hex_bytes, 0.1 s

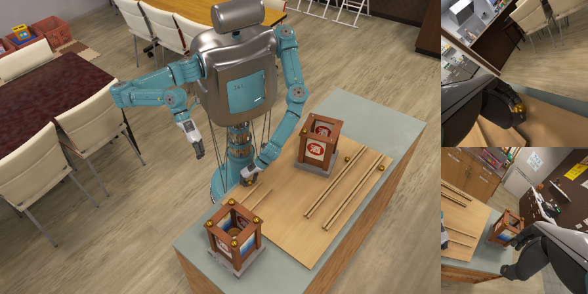R -182 945 884, 0 100 0, 42 0 -91, 46, tips 15 16 124, 21 77 125, 5 77 125. L 14 1274 961, 1 100 0, 96 -1 29, 17, tips 15 -27 124, 23 -61 125, 6 -58 125. Base. Camera 2101, -7 73 68, 100 10 0

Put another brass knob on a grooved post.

800800800800800800859800800800800800800800800800800800800800800800FD680080080080580C7FE80080E7FE800800800
